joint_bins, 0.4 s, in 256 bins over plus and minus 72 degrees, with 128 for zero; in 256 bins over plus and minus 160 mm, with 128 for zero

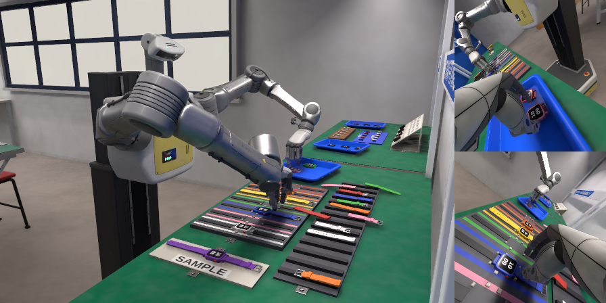R joints 98 56 -112 111 -33 18 115, 501 -9 35, 2 14 -99, 1 99 14, 27, tips 15 29 134, 26 72 135, 7 73 135, -11 46 64. L joints 88 105 -118 102 -37 68 65, 402 446 25, 0 0 -100, 21 98 0, 27, tips 14 -21 134, 16 -81 135, 7 -47 80, -11 -43 71. Torso joints 571. Base. Camera 850 -956 444, -47 85 -24, 88 48 -1

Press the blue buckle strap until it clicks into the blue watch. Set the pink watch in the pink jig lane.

123 127 129 129 128 125 126 70 128 128 128 128 128 128 128 128 128 128 126 132 125 126 127 127 129 125 125 63 128 127 128 128 129 128 128 128 128 128 128 128 128 128 128 128
